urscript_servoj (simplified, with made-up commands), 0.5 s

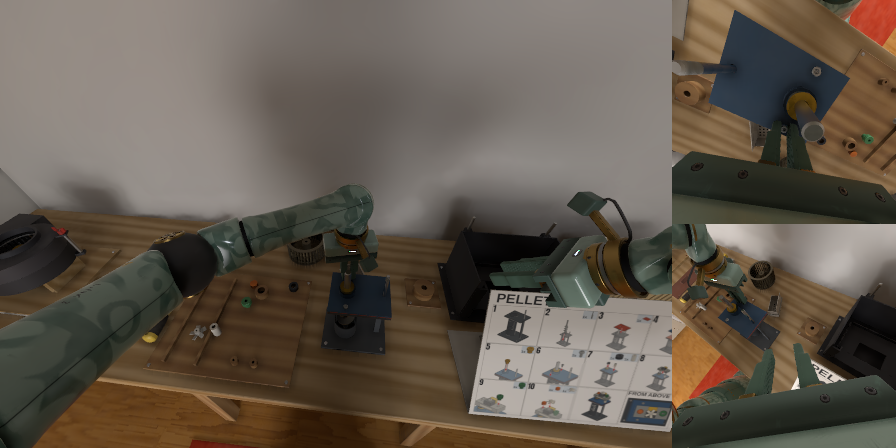R joints 57 80 -57 133 94 -60 -155, 413 -245 348, 46 45 -76, 70 -71 0, 27. L joints 68 7 -75 70 99 -113 110, 498 19 196, -1 0 -100, -24 97 1, 10. Torso joints 421. Base. Camera 124 9 698, 73 8 -67, 11 -99 0
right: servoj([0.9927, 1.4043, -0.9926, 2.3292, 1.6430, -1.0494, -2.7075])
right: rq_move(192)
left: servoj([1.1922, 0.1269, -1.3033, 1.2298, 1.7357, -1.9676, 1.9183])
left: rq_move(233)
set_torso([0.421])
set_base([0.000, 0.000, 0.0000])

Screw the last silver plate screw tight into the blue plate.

right: servoj([0.9928, 1.4044, -0.9926, 2.3313, 1.6412, -1.0500, -2.7047])
left: servoj([1.1584, 0.1189, -1.2478, 1.2358, 1.7115, -2.0188, 0.7749])
left: rq_move(239)
set_base([0.000, 0.000, 0.0001])
